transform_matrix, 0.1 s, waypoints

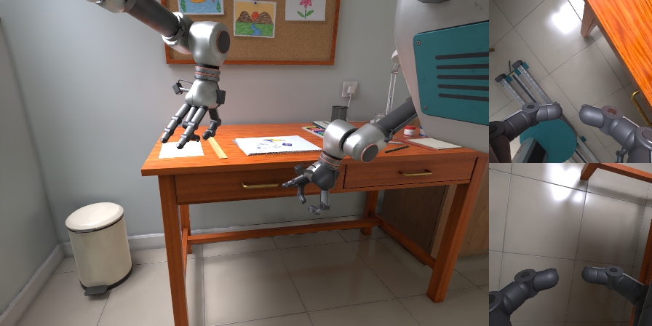R 528 72 635, 14 30 -94, 95 22 21, 22, tips 0 -21 129, 23 100 132, 0 19 130, -23 103 129. L 524 373 853, 3 14 -99, 76 -64 -7, 16, tips 0 18 129, 23 -102 129, 0 -16 131, -23 -101 131. Base. Camera -137 375 1013, 93 -16 -32, -17 -99 0
right matrix: -0.273 0.952 0.137 0.528 0.928 0.224 0.299 0.072 0.254 0.208 -0.944 0.635; gripper: 0.022; thumb: 0.000 -0.021 0.129; index: 0.023 0.100 0.132; middle: 0.000 0.019 0.130; ring: -0.023 0.103 0.129
left matrix: 0.646 0.763 0.027 0.524 0.753 -0.642 0.141 0.373 0.125 -0.071 -0.990 0.853; gripper: 0.016; thumb: 0.000 0.018 0.129; index: 0.023 -0.102 0.129; middle: 0.000 -0.016 0.131; ring: -0.023 -0.101 0.131
base: 0.000 0.000 0.000

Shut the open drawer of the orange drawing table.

right matrix: -0.274 0.950 0.151 0.536 0.929 0.221 0.298 0.071 0.249 0.222 -0.943 0.638; gripper: 0.023; index: 0.023 0.103 0.128; ring: -0.023 0.124 0.101
left matrix: 0.646 0.763 0.026 0.526 0.753 -0.642 0.141 0.373 0.125 -0.071 -0.990 0.852; gripper: 0.017; ring: -0.023 -0.103 0.129
